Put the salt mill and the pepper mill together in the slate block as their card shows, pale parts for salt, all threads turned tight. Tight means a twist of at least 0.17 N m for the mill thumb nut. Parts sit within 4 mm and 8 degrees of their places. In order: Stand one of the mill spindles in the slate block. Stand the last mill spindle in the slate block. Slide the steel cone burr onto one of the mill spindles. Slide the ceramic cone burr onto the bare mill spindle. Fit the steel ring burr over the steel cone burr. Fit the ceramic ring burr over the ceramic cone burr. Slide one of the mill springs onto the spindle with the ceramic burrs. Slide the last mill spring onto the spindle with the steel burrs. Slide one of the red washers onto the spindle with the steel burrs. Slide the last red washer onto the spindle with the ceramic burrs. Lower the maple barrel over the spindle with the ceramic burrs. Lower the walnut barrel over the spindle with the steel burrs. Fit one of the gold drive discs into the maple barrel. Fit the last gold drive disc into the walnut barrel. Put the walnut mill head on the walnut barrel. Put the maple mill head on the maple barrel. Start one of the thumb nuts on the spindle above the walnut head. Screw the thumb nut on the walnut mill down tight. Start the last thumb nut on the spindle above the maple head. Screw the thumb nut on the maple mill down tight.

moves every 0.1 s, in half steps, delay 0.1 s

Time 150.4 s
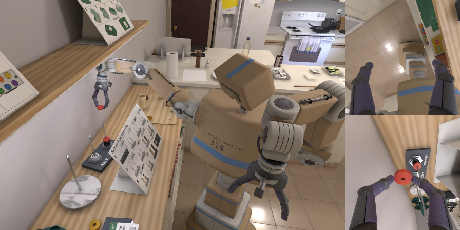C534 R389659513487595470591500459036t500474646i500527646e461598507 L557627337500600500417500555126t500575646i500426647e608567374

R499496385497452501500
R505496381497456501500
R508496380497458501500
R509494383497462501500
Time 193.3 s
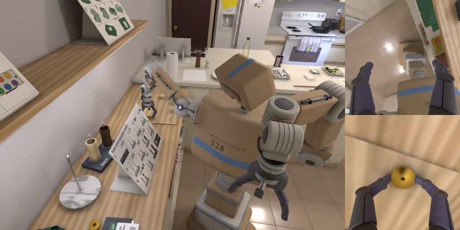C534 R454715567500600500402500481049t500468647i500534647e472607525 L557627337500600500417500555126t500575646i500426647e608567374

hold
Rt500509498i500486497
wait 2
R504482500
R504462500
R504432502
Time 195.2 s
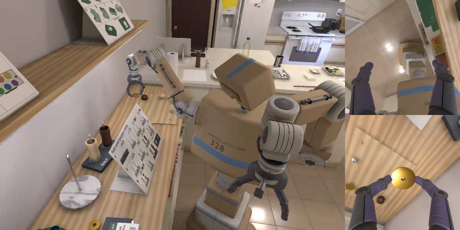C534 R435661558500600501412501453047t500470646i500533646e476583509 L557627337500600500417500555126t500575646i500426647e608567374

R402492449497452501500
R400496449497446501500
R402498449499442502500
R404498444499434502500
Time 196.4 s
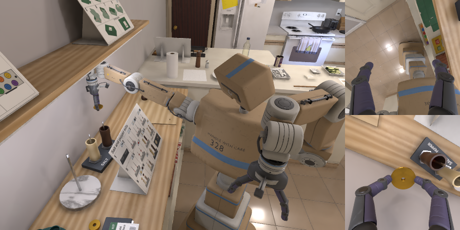C534 R385659514501600501532501405047t500470646i500533646e449611497 L557627337500600500417500555126t500575646i500426647e608567374

R515496383496410500500
R518496382496410500500
R519496383496410500500
R520498383496416498500
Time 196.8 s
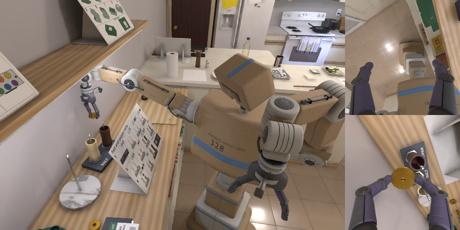C534 R386660491500600501582501442047t500470646i500533646e450603488 L557627337500600500417500555126t500575646i500426647e608567375

R520498383498418499500
R518498386498428499500
R518496391498434499500
R517500410496452498500
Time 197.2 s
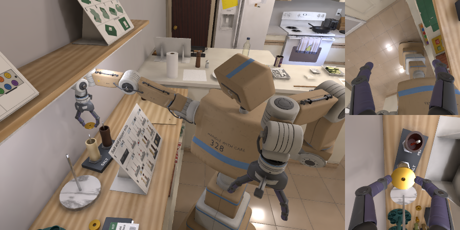C534 R389660467500600501600501495047t500470646i500533646e449601475 L557627337500600500417500555126t500575646i500426647e608567375

R514504432496470498500
R511504463498488499500
R508500486
hold
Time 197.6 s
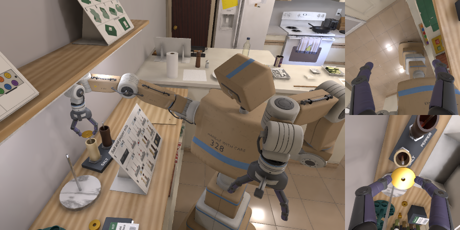C534 R390661453500600501598500519047t500470646i500533646e448602468 L557627337500600500417500555126t500575646i500426647e608566375

R506496500497500501500
hold
hold
hold
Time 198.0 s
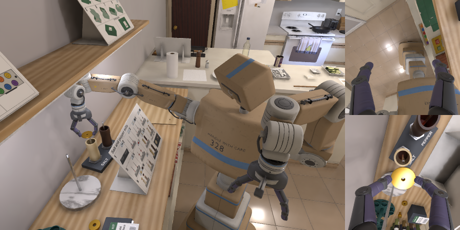C534 R390661453500600500598500519047t500470646i500533646e449601468 L557627337500600500417500555126t500575646i500426647e608566375

hold
hold
R507496503
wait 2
R506496500
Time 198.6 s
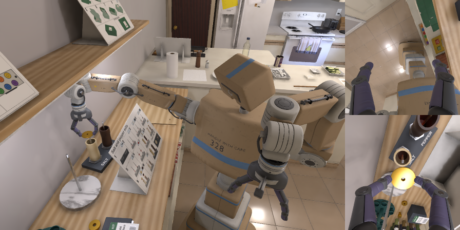C534 R391661453500600500598500519047t500470646i500533646e449601468 L557627337500600500417500555126t500575646i500426647e608567375

hold
R504498506
R502500516
R498502525
R497502529
R497504529
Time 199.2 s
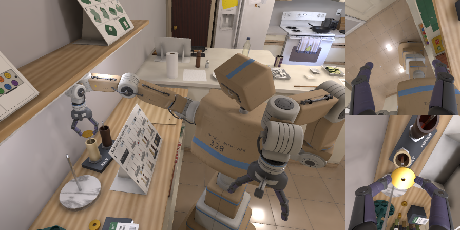C534 R390661455500600500598500519047t500470646i500533646e448602470 L557627337500600500417500555126t500575646i500426647e608567375

R498506525
R501514520
R503520510e490522503
R506526502
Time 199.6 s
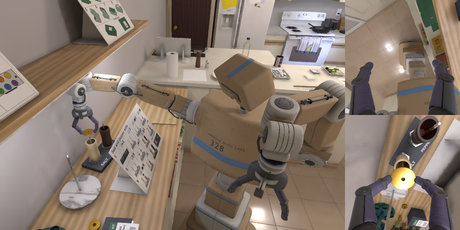C534 R389663460500600500598500519047t500470646i500533646e447604472 L557627337500600500417500555126t500575646i500426647e608567375

R506534500
R506540500e494516487
R506542502500500500500e497510480
R506536502e497508480
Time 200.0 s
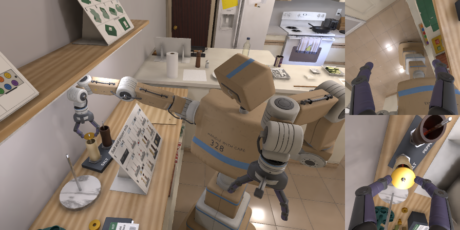C534 R389671461500600500598500519047t500470646i500533646e446608471 L557627337500600500417500555126t500575646i500426647e608567375

R506524502e498506484
R504514502e499502491
R506512502e500502489
R504508502e500502489
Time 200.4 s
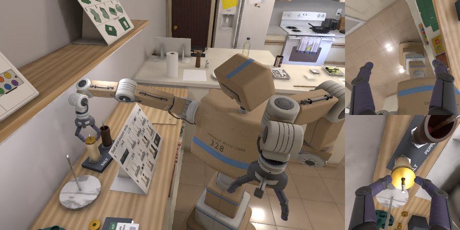C534 R389677461500600500598500519047t500470646i500533646e446608468 L557627337500600500417500555126t500575646i500426647e608567375

hold
hold
hold
Rt500507499i500488498
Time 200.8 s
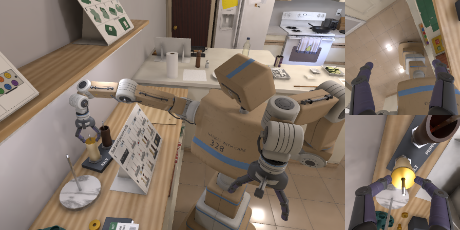C534 R388678461500600500598500519047t500470646i500533646e446608466 L557627337500600500417500555126t500575646i500426647e608567375

R506500500500502500500t500503500i500495500
Rt500499500i500501500
R506498500500500500500t500497500i500503500
R506490502500498500500t500495500i500505500
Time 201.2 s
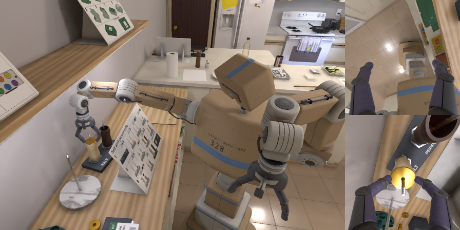C534 R388678461500600500598500518049t500468646i500534646e446607466 L557627337500600500417500555126t500575646i500426647e608567375

R506480502t500490500i500509500
R506464500i500506500
R506452500t500495500i500503500
R506440500
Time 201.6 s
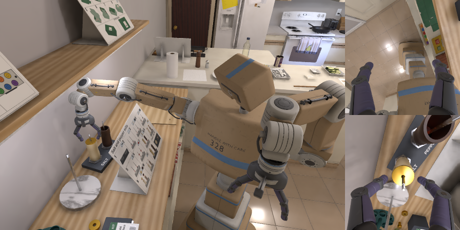C534 R388674461500600500598500519066t500459646i500541646e447606467 L557627337500600500417500555126t500575646i500426647e608567375

R506434500
R506442500
R506456500
R504476500
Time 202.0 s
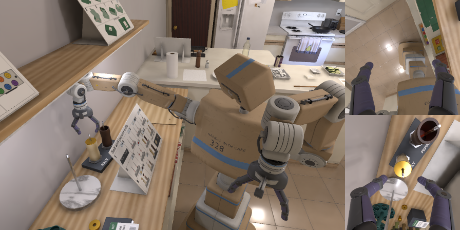C534 R389662461500600500598500519066t500458646i500541646e448601471 L557627337500600500417500555126t500575646i500426647e608567375

R504490500
hold
hold
hold
B494499496
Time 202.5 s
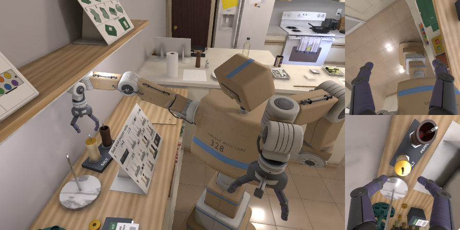C534 R388661461500600500598500519066t500458646i500541646e449601472 L557627337500600500417500555126t500575646i500426647e608567375

B484496489
B472493480
B460491472
B450490466
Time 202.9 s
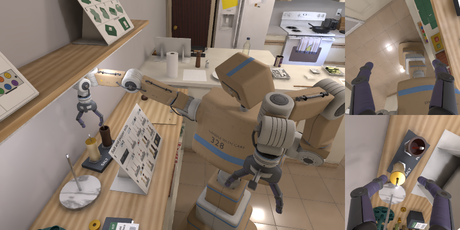C534 R392661476500600500599500516066t500458646i500541646e452601482 L555627345500600500419500558126t500575646i500426647e609566380

B442488460
B436487456
B432486453
B431486452
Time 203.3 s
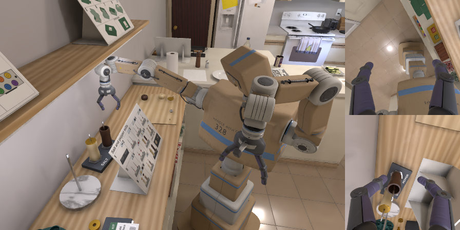C534 R407661519500600500600500504066t500458646i500541646e466601516 L555627371500600500426500567126t500575646i500426647e612566397

B434486454
B437487456
B445488462
B453490467
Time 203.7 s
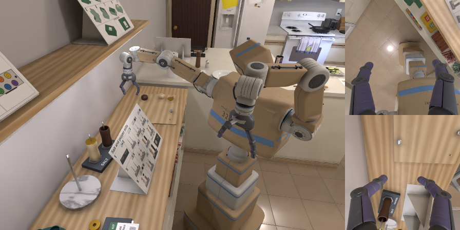C534 R430661565500600500600500491066t500458646i500541646e488601554 L557627400500600500435500576126t500575646i500426647e616567418

B463492474
B474494482
B487497491
hold
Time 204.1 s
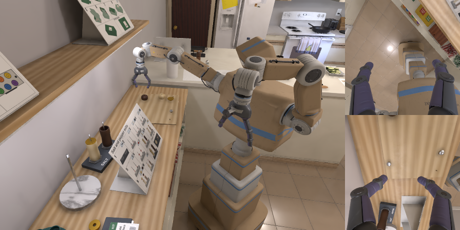C534 R444660588500600500599500485066t500458646i500541646e503601576 L560627414500600500440500580126t500575646i500426647e620567430

hold
hold
hold
hold
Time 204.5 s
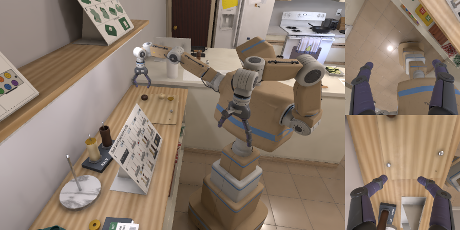C534 R444661587500600500599500484066t500458646i500541646e505601577 L559627413501600500441500580126t500575646i500426647e621567431

hold
hold
R516506511500504500500
R527518525500510500500 L504498500
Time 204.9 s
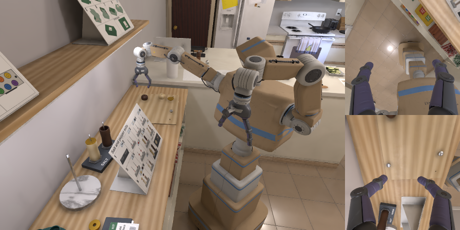C534 R444661588500600500599500484066t500458646i500541646e505601578 L560627414500600500441500580126t500575646i500426647e621567431

R545532544500520500500e502488490
R556542554500530500500e501480470
R564548562500540500500e501478464
R566548566500548500500e499490476
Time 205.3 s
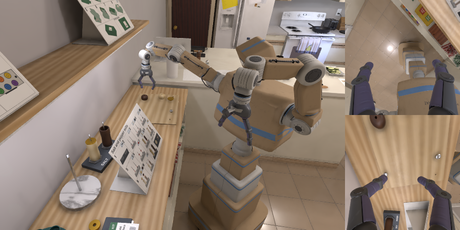C534 R453669597500600500595500468066t500458646i500541646e505598575 L560627414500600500440500580126t500575646i500426647e621566431

R566548568502552500500e494504492
R568552572502556500500
R568554570502556500500
R568554570500558500500
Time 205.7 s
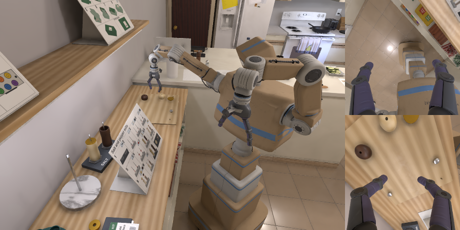C534 R466680612500600500577500436066t500458646i500541646e505597572 L560627414500600500441500580126t500575646i500426647e621567431

R566552568500556500500
R566552568502554498500
R566550568502550498500e502530544
R564550568502548500500
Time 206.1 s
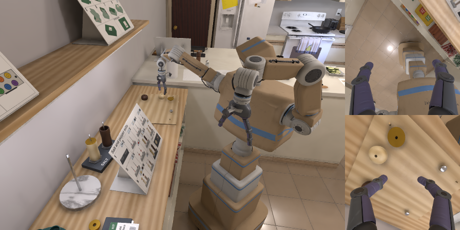C534 R479691626500600500546500411066t500458646i500541646e506600579 L560627414500600500440500580126t500575646i500426647e621567431

R562550566502540500500
R558546560500532500500
R548536548500518500500
R535524535502508500500
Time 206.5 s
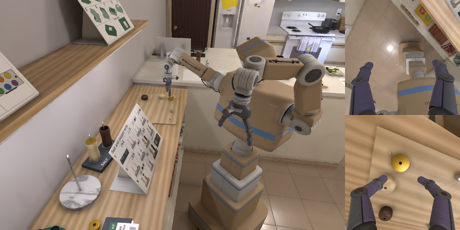C534 R490702639500600499521499402066t500458646i500541646e508606590 L560627414500600500440500580126t500575646i500426647e621567431

R519512519502502500500
hold
R504496500
hold
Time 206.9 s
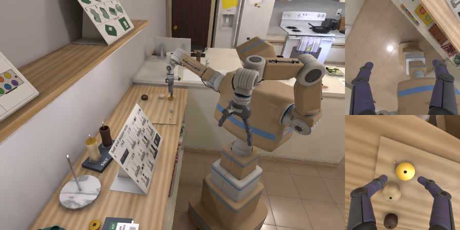C534 R493704643500600500519500402066t500458646i500541646e510609594 L560627414500600500440500580126t500575646i500426647e621567431

R504498498
R506512492
R508526488
R506538488
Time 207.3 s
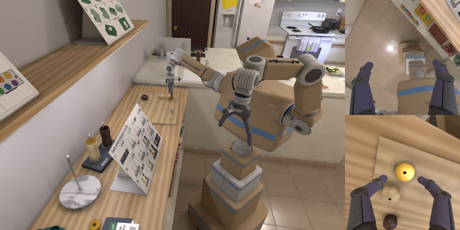C534 R494706642500600500519500402066t500458646i500541646e509609594 L560627414500600500441500580126t500575646i500426647e621567431

R506540492
R504532496e492526502
R504520498
R502508500
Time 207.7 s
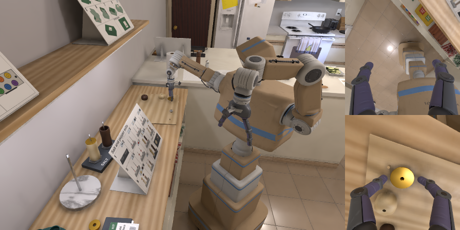C534 R494714641500600500519500402066t500458646i500541646e508613594 L560627414500600500441500580126t500575646i500426647e621566431

hold
hold
hold
Rt500505500i500495500
hold
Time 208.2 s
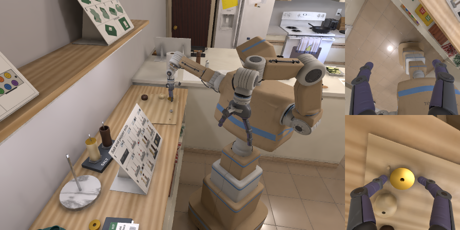C534 R494715641500600500519500402066t500458646i500542646e508615595 L560627414500600500440500580126t500575646i500426647e621566431

R502498498t500505500
Rt500505500i500495500
Rt500505500i500495500
Rt500505500
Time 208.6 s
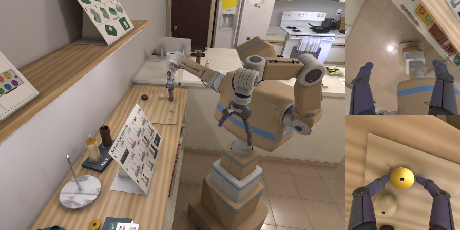C534 R494715640500600500519500402058t500464646i500538646e508615595 L560627414500600500440500580126t500575646i500426647e621566431

Rt500505500i500495501
Rt500505500
Rt500505500i500495501
Rt500502500i500498500
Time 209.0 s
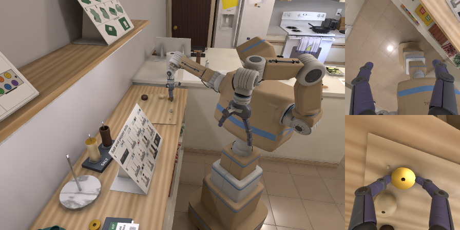C534 R494715640500600500519500402050t500468646i500535647e508614594 L560627414500600500440500580126t500575646i500426647e621566431

Rt500505499i500493499
Rt500508498i500487498
Rt500509498i500485497
R504498500t500509498i500484497
Rt500509498i500485497
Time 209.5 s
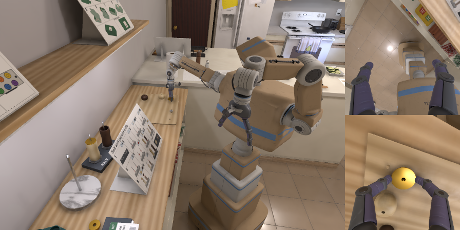C534 R494715640500600500519500402048t500470646i500534647e508615595 L560627414500600500440500580126t500575646i500426647e621566431

hold
hold
R504484500
R504466500
R502438500
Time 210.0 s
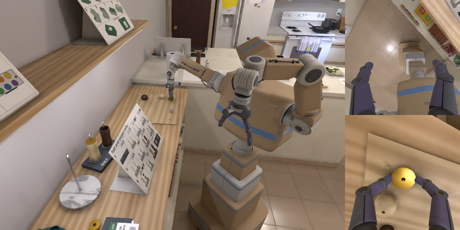C534 R494714640500600500519500402048t500470646i500534646e508614594 L560627414500600500440500580126t500575646i500426647e621566431

R502414498
R502394498
R502386498
R496382502500500500500e526448491
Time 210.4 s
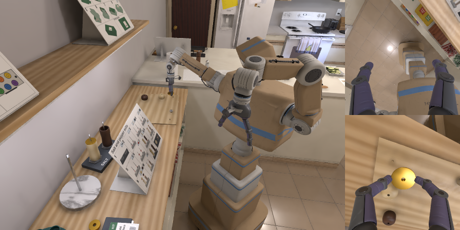C534 R494699640500600500519500402048t500470646i500534646e509605591 L560627414500600500440500580126t500575646i500426647e621566431

R482388503
R454420508
R426454511
R426480511
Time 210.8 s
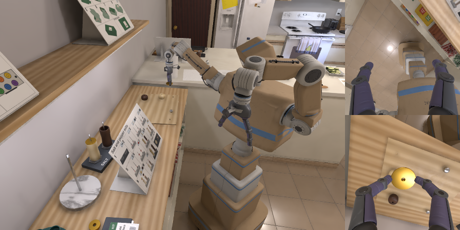C534 R489678641500600501519501402048t500470646i500534646e515595591 L560627414500600500440500580126t500575646i500426647e621567431

R444492508
R470496503
hold
hold
